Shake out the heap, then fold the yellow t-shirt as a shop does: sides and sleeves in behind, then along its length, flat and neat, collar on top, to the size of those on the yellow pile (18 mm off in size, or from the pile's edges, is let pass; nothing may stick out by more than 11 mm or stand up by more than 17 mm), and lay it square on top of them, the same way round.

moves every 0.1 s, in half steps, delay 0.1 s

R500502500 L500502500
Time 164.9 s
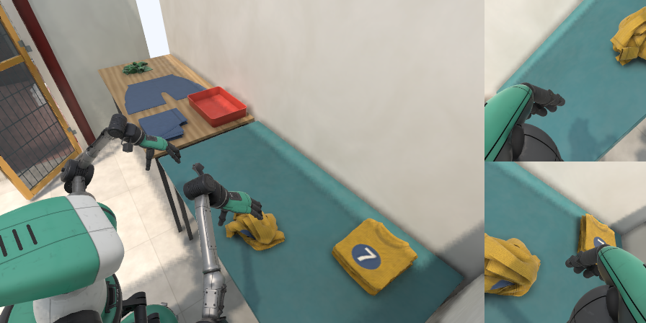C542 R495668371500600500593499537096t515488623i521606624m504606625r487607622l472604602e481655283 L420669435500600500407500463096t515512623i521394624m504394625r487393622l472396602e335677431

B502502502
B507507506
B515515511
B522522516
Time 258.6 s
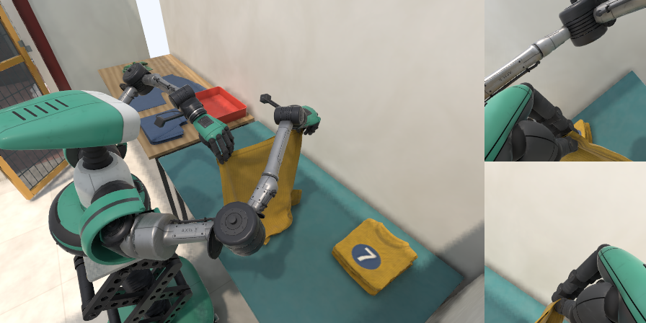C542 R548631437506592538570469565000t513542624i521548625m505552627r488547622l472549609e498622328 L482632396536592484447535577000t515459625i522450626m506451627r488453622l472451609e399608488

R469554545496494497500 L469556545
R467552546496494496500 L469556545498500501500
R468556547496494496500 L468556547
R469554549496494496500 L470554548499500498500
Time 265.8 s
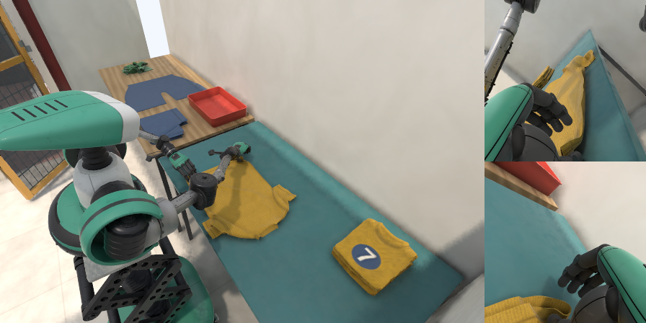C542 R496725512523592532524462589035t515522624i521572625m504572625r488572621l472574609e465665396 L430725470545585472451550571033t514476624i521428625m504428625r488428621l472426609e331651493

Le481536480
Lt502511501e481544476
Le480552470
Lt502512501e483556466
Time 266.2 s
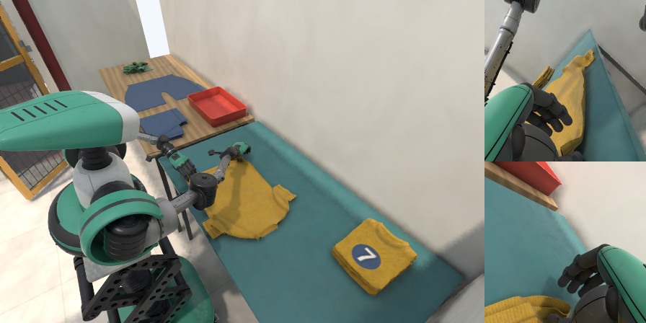C542 R496725512523592532524463589034t515522624i521572625m504572625r488572621l472574609e465665396 L430725470545585472451550571033t515477624i521428625m504428625r488428621l472426609e328658490

Le483558462
Le488560459
L499508503t502512502e492560457
R503514501 L498508505e496552460
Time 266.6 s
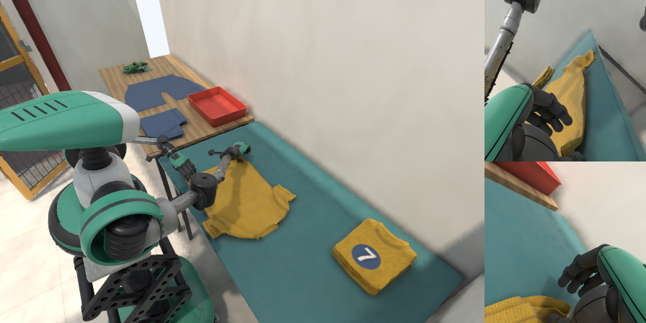C542 R496725512523592532524463589034t515522625i521572625m504572625r488572621l472574609e465665396 L430725470545585472451550571034t515477624i521428625m504428625r488428621l472426609e324670482

R503510501 L496506509e497534472
R504500503500500500500 L490500516t502512501e495514485
R501482506t501490501 L484492526e490498494
R502462508500502500500t501487500i500505500m500505500r500505500l500505500 L481480534500496500500t501513499i500496500m500496500r500496500l500496500e487486497
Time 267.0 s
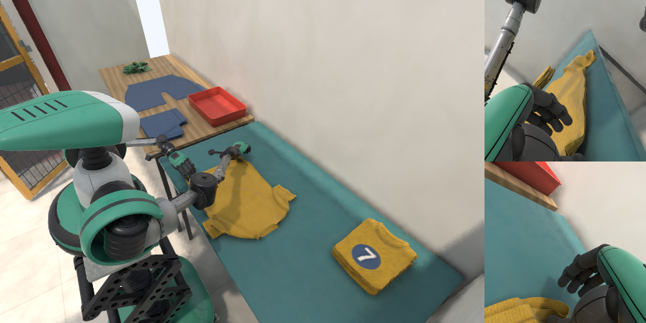C542 R496724512523592532524463590038t516519625i521572625m504572625r488572621l472574609e465665396 L429724471545585472451550571037t516480625i521428625m504428625r488428621l472426609e323677476

R501446506499506503500t499496499 L483468533499490503500t500510499i500495500m500495500r500495500l500494500
R503442496499510507500t499504499 L487462527501484506500t499498499
R510444484497514508500t499508499 L494460523500480509500t498492499m500498500r500498500
R518448473496518509500l500501500 L502460521500478509500
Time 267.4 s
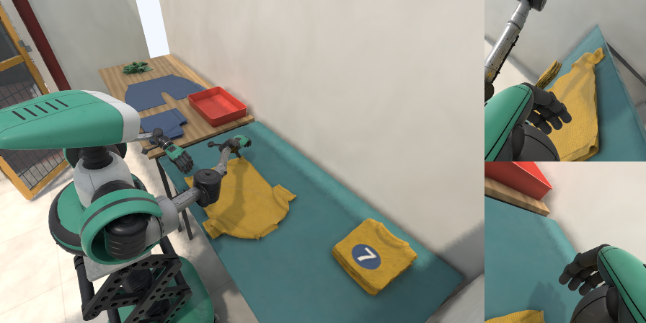C542 R496714513522593530529464589051t516511625i521576625m504576625r488577621l472579609e469660394 L426718479545586475445549568053t516492625i521424625m504424625r488424621l472421609e320674475

R523454462496518511500 L510460520500476509500t499495500
R528460448498516510500 L514458520501476511500e490474507
R533462437498516510500 L521458521501476511500e494470514
R535468431496516511500 L524460517500476509500e502474517
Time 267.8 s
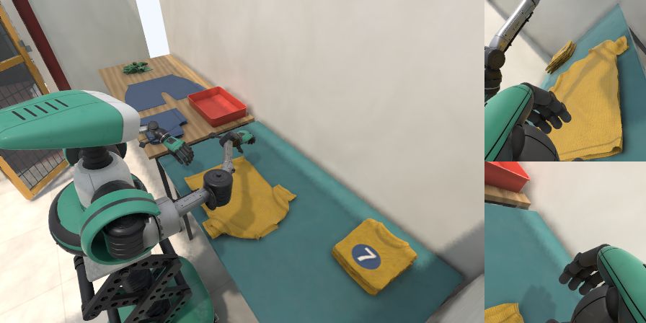C542 R502702503519595526544469584045t515516624i521576625m504577625r488577621l472579609e483654383 L427708484541590484428543555045t515484624i521423625m504423625r488423621l472420609e317668475

R535476431496514509500 L525464514501480506500e502476517
R530486438496512506500 L523472511500484504500
R523492453498508505500 L521480507500488504500
R515498468497504504500 L514488506501492502500
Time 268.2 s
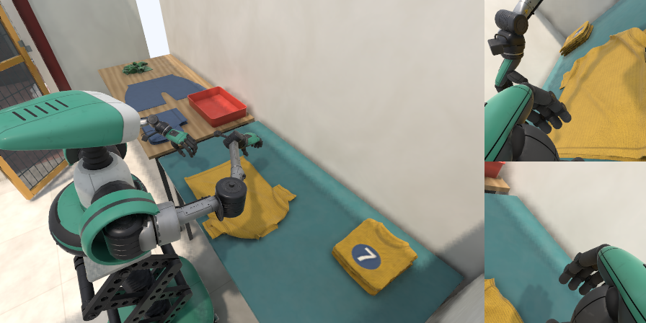C542 R508697489516596522554473580045t515516624i521576625m504577625r488577621l472579609e491651372 L432700487538592489419539544045t515483624i521423625m504423625r488423621l472420609e318663479

R507502483 L506496504
hold
R500502500 L500502500500500500500
R501502502500502500500
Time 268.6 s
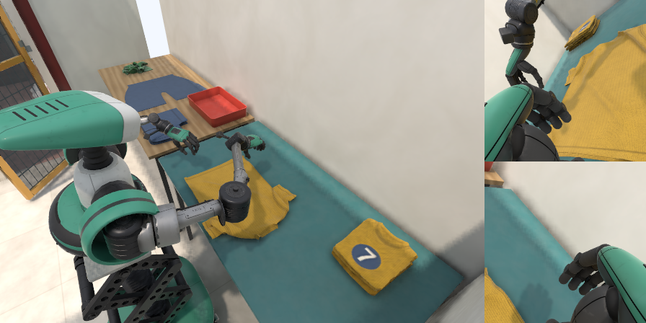C542 R510696486515597521555474579045t515516624i521576625m504577625r488577621l472579609e492651370 L434699488538592491418538542045t515483624i521423625m504423625r488423621l472420609e318663480

hold
hold
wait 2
L498504501
hold
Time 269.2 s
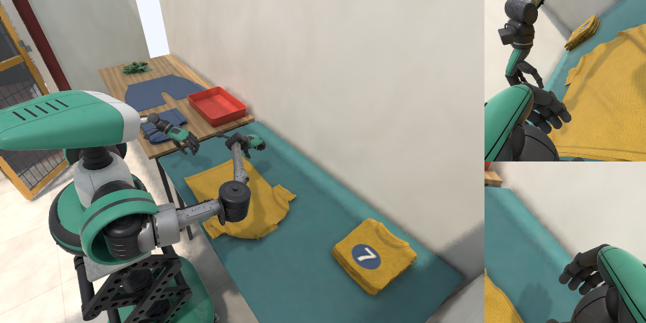C542 R510696486515597521556474579045t515516624i521576625m504577625r488577621l472579609e492651371 L434699488538592491418538542045t515483624i521423625m504423625r488423621l472420609e318663480

hold
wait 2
L498502501e504526491
Le506548481
L498502501e512556479
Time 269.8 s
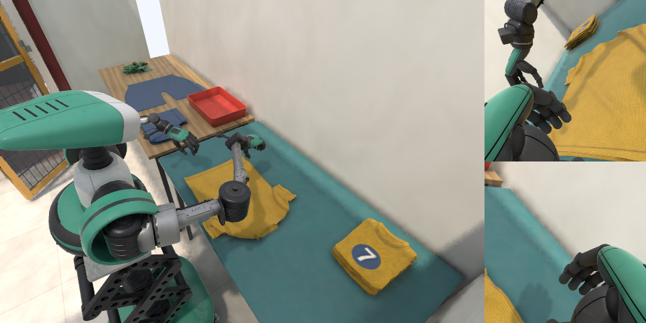C542 R510696486515597521556474579045t515516624i521576625m504577625r488577621l472579609e492651371 L434699488538592491418538542045t515483624i521423625m504423625r488423621l472420609e318665479

Le515556477
Le519558475
R503502496r500497500l500496500 L504502503501498502500r500503500l501504500e521544483
R505504493498502501500t500509499i500496500m500498500 L512502505499494503500t501491499i500504500m500502500e515518499
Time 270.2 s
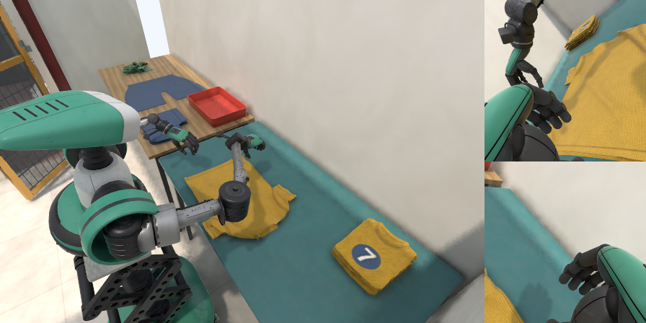C542 R510696486515597521556474579045t515516624i521576625m504577625r488577621l472579609e492651371 L434699488538592491418538542045t515483624i521423625m504423625r488423621l472420609e322680473

R512502487499504503500t500502500i500499500m500499500r500499500l500500499 L521502507500488504500t500498500i500501500r500501500l500502500e512496514
R518502482497506504500t500506500i500497500m500498500r500499500l500499500 L530502512498484505500t500494499i500503500m500502500r500501500l500501500e512484528
R521504476497506504500t501517496i500490498m500494499 L541504515499480507500t501483496i500509498m500506498e519476538
R528506471496508504500t500501500i500499500m500499500l500499500 L553506521498476510500t500499500i500501500m500501500
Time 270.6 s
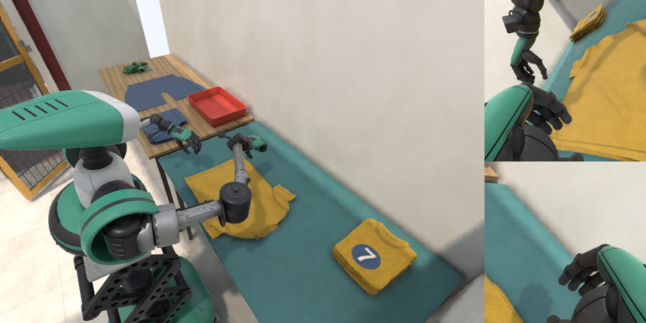C542 R512696483514597519558476578039t515521624i521574625m504575625r488575621l472577609e493651369 L438699490536593493414536536038t515479624i521426625m504425625r488425621l472424609e324678476

R533508468496510504500t499494501m500500501 L558508522498472510500t500506501
R535510467496512504500t499490502 L559510524498470510500m500498501e543466550
R536512464494512505500 L560512526498470510500e553492539
R536512464494510505500 L561514528498470510500e563514527
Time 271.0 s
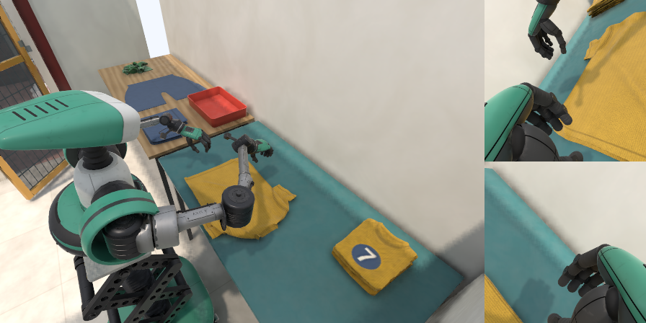C542 R520698476512598515565481573037t515521624i521573625m504574626r488574621l472576609e495651364 L451701496527596498405527515037t515479624i521427625m504427625r488426621l473424609e335671488

R537512466496510504500 L562516525498470510500e569530517
R539514465496510504500 L563516524498470510500
R540518464493510504500 L563518524498470510500
R540518464493510504500 L564518526498470510500
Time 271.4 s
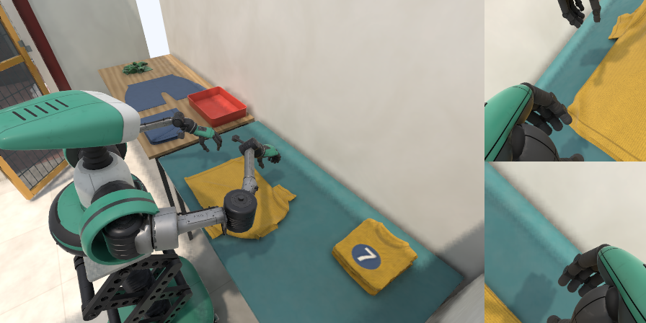C542 R528700468510599510571486569038t515521624i521573625m504574626r488574621l472576609e496651360 L464704501519598501402519493038t515479624i521427625m504427625r488426621l473424609e351679491

R540518464496512504500 L567520527498470510500
R544522462496512506500 L571524525496470511500
R549528460495512507500 L575528525496470511500
R552534456495512507500 L579534523496470511500
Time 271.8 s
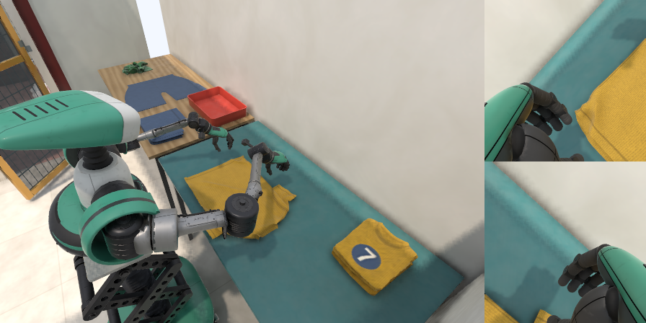C542 R536704461507600506577491564038t515521624i521573625m504574626r488574621l472576609e497651358 L477708506511599502404512474038t515480624i521427625m504427625r488426621l473424609e366684490

R550542457495512507500 L578540522496470511500
R547548463494510505500 L572544520496470511500
R538550472494508505500 L557546516497476508500
R525548483497506504500 L536544509498484505500
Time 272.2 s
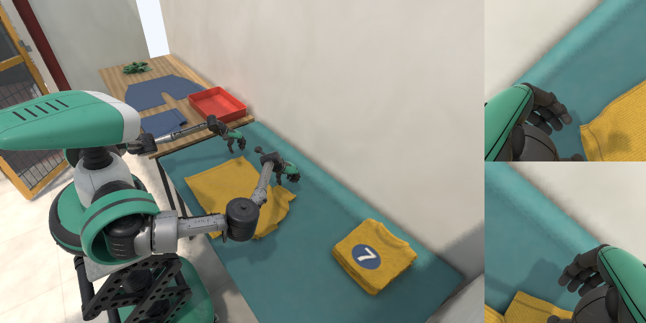C542 R547713452502600502582498557038t515521624i521573625m504574626r488574621l472576609e497654357 L493715511502600501412502453038t515480624i521427625m504427625r488426621l473424609e387685485

R513544491498504501500 L521540505499490503500
R507536496 L511532504
R504526500 L503524501
R502514499 L500514500
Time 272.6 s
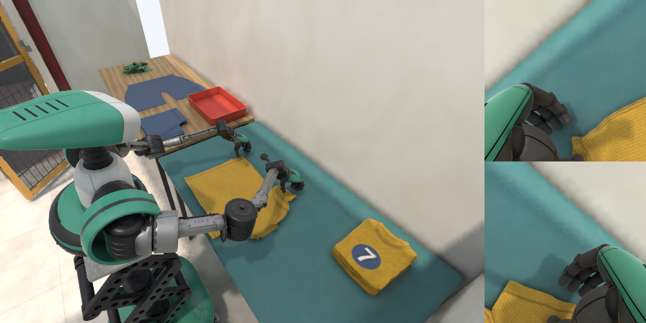C542 R551722449500600500584500555038t515521624i521573625m504574626r488574621l472576609e495658359 L499723513500600500416499446038t515480624i521427625m504427625r488426621l473424609e395685482

hold
hold
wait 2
R500502500
R500510500 L501508497
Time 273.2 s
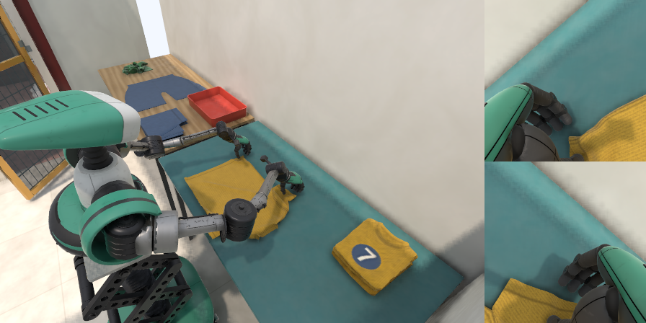C542 R551723449500600500584500555038t515521624i521573625m504574626r488574621l472576609e495658359 L499724512500600500416500446038t515480624i521427625m504427625r488426621l473424609e395685481

R501518502500502500500 L502514495
R501522502 L502518495
R501520502 L503516496
R501516502 L501514497
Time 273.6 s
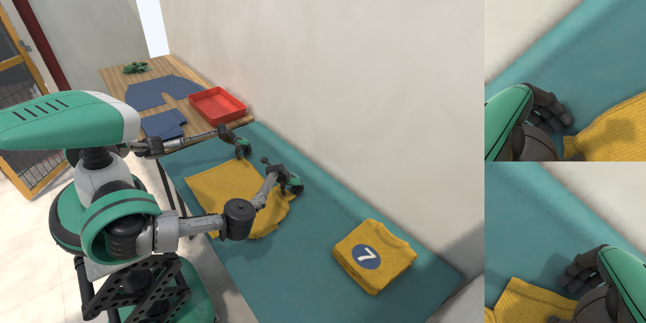C542 R551727449500600500584500554038t515521624i521573625m504574626r488574621l472576609e494660361 L500727512500600500416500446038t515480624i521427625m504427625r488426621l473424609e395686481

R500510500 L499510498
R500510500
L500512500
hold
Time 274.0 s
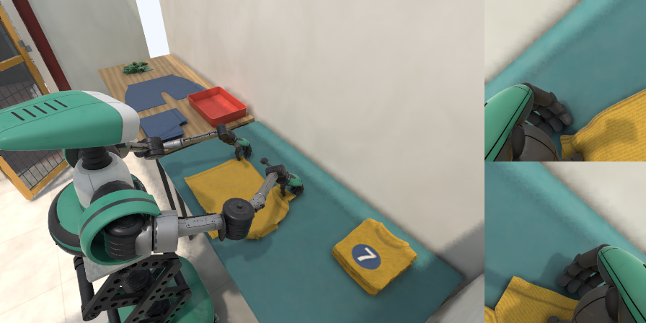C542 R551727450500600500584500554038t514520624i521573625m504574626r488574621l472576609e494660362 L500727511500600500416500446037t514479624i521427625m504427625r488426621l473424609e395686480

Rt501500500 Lt501501501
R500510500 L498510501
hold
Rm500500499
hold
Lt502502500
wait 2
Rr500497500l500497500 Lt501500500r500503500l500503500
Rt501508499i500496500m500499500r500495500l500495500 L497510499t501493499i500503500m500502500r500505500l500505500
Rt501501500i500499500r500499500l500498500 L496510497t500499500i500501500r500501500l500502500
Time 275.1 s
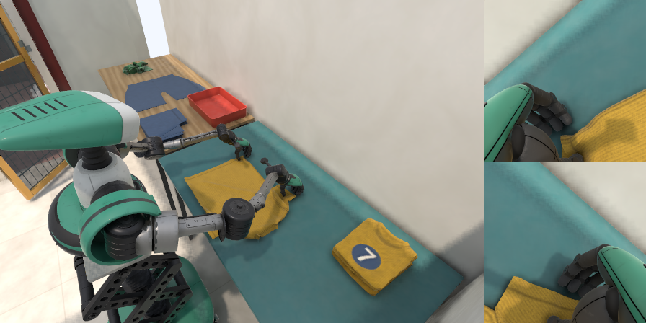C542 R551727450500600500584500554038t515520624i521573625m504574625r488573621l472575609e494660362 L500727511500600500416500446037t515479624i521427625m504427625r488427621l473425609e395686480

Rt500504500i500497500m500496500r500498500l500498500 Lt501498500i500501500m500501500r500503500l500503500
Rt501511498i500495499m500497500r500497500l500497500 L496510500t502489498i500506499m500503499r500503500l500503500
Rt502524493i499487497m500494498r500496500 L495508498t501498501i500504500m500504500
Rt504535487i499482495m500491498r500496500l500497500 Lt500499501i500503500m500504500r500504500l500503500
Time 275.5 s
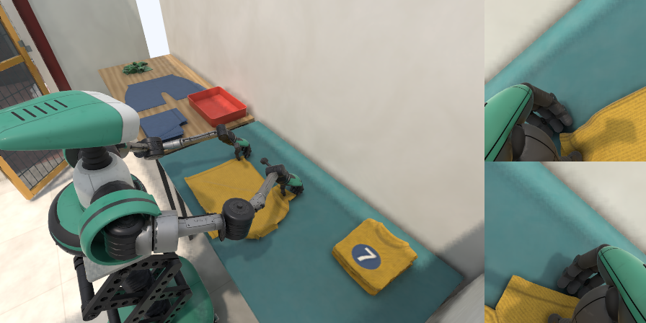C542 R551727450500600500584500554030t515524624i521569625m504570625r488570621l472571609e494660362 L499727511500600500416500446030t515475623i521430625m504429625r488431621l472429609e395687480

Ri500485495m500491497r500496500l500496500 L497508499t500500502i500502501m500504501
R500506500t502515494i500489497m500493499r500495500l500495500 L495510498t500498501i500503501m500504501r500504500l500504500
Rt502515493i500487496m500495499r500495500l500495500 L495510498i500504500m500504500
R498508501t502515493i499486496m500495500r500496500l500496500 L495510498t500499500i500504500r500504500l500505500
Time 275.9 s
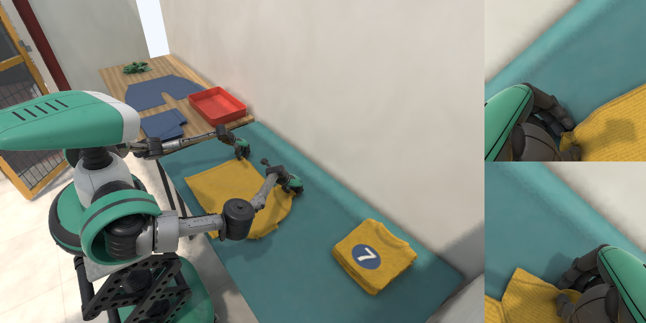C542 R551728449500600500584500554000t516546618i521560623m504561622r488564621l472566609e494660361 L498727510500600500416500446021t515470624i521434626m504434626r488435621l472433609e394687481

Rt502517492i499484495m500495499r500496500l500496500 L495510498t502487496i500509498m500505498r500505500l500505500
Rm500495499r500496500l500496500 Lt503474490i500514495m500508497
R499510498t503519491i499483494m500495499r500496500l500496500 L497510499t504468485i499517493m501510496r500503500l500503500
Ri499482493r500497500 L497506499i499514494r500502500l500502500
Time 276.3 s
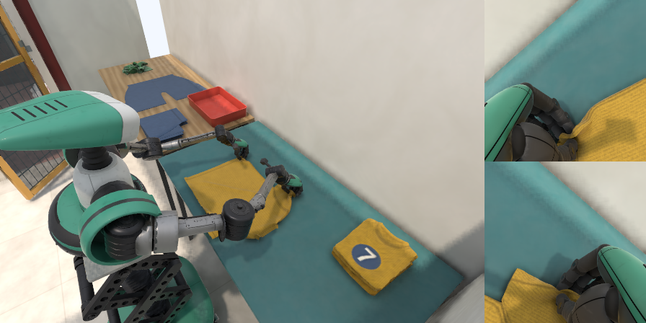C542 R551727449501600500584499554000t516547619i521559624m504558623r488559621l472561609e494660361 L497728510500600500416500446002t516458621i521442624m504440624r488441621l472439609e393688481

Rt503520490i499481493m501495498r500497500l501497500 L496508500i499515494r500502500l500502500
R499510498t503521489m501494498 L496508500i500516494m500507498r500502500l500502500
L495510498t504476487m500508497r500502500l500502500
R501510497i500480492r500499500l500499500 Li499518493r500502500l500502500
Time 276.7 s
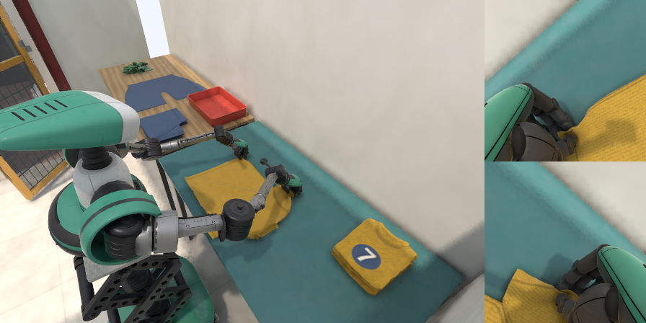C542 R551727450501600501584499554000t516547620i520560625m504557623r488555621l473557609e494660361 L497728509500600500416500446000t516456621i521441624m505441624r488443621l472441609e392688481

Rt503522488i500479492m500493497r500498500l500499500 Lt503475487m500508497
Lr500501500
Rl500499500 Lm500508497r500501500l500501500
R501510497t504523487i500478491r500499500l500498500 Li501519493m500509497r500501500
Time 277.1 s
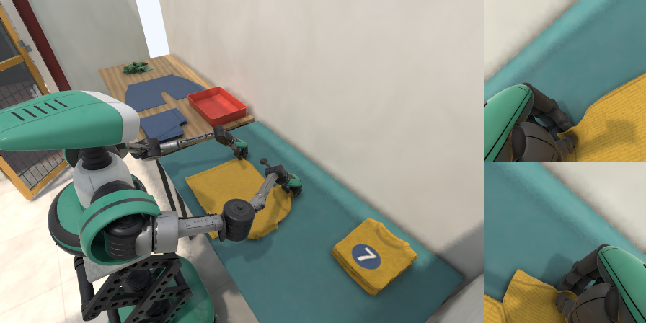C542 R551727450501600501584499554000t516547620i519559625m504556624r488553621l473556609e494660361 L496728509501600500416500446000t515456621i519441625m504442624r488445621l472443609e391688481

Rm501493497
Lt504474486r500501500l500501500
Lt504473486i499520492m501509496r500501500
Ll500501500
Lr500501500
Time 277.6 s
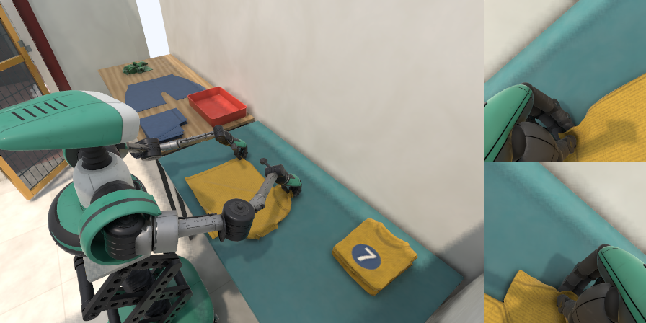C542 R550727450501600501584499554000t515546620i517559625m504556624r488552621l473554609e494660361 L496728509501600500416501446000t516457622i521441625m504443625r488447621l472445609e391688481

hold
Rm500493497 Lm500510496l500501500
hold
R501506497t505524487 L499510498t504472485
R501502497 L499508498r500501500
R501492497r500499500 L499504498i499521492
R498482496 L498498496501500502500
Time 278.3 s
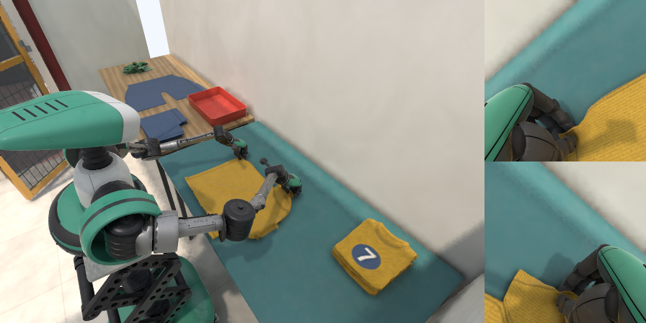C542 R550727449500600500584500554000t514547620i517560626m503556624r488552621l473554609e494660361 L496727509500600500416500446000t516457622i521441625m503443625r488448621l472446609e391688481

R494472496501500502500 L497494495m501510495l501501500
R490466494 L496488496t502471484m501511495r500501500
R489464492 L494484496t503476486i494520491l500502500
R487468493 L494486496501500497500t503478487r500501500
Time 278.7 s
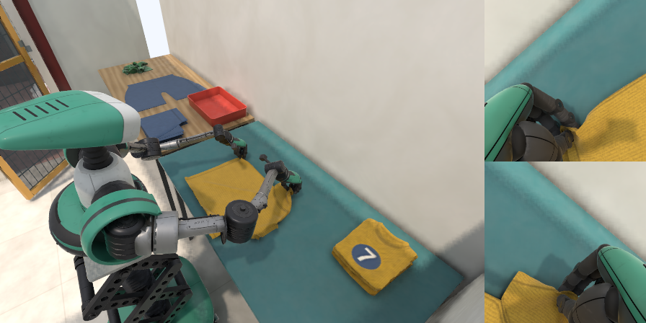C542 R549720448500600500584500554000t514547620i517560626m503556624r488552621l473554609e496657357 L495725509500600501416500446000t516450620i525443626m503448623r488449621l473447609e391688481

R484470490 L493488495i496521491r500501500
R480470487 L490488494501500497500t506479488
R477472485499500498500 L489488492503500496500
R474474484501500497500 L487488493503500496500
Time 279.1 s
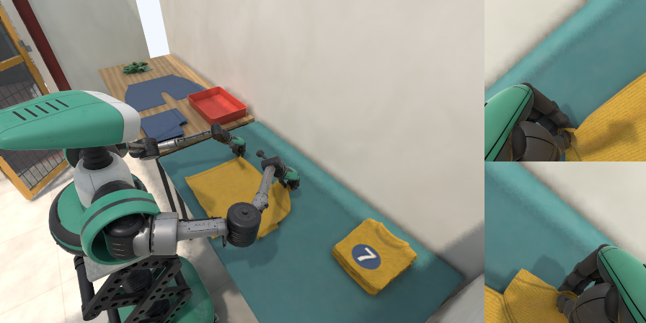C542 R545713446500600500584500554000t514547620i517560626m503556624r488552621l473554609e498654352 L494722508502600501416502446000t513449619i519442626m503447623r488450621l472448609e388688482

R471478483 L487490491503500496500m502507497
R471482483 L487492491503500496500
R471484481502500499500 L487492491504500496500
R470486479501500497500 L484494490504500494500
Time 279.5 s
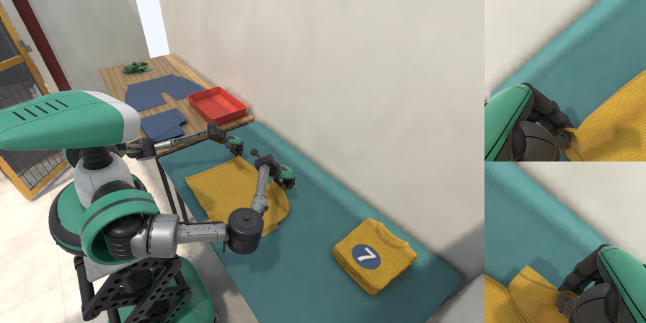C542 R539708442501600501584498554000t514547620i517560626m503556624r488552621l473554609e499651346 L491719506505600504416506446000t513449619i519442626m503447624r488450621l472448609e384689482

R468488480501500497500 L484494490504500491500
R466488481501500497500 L484494490505500493500
R465490479501500497500 L484496490505500493500
R467492478503500496500 L483498488505502493500
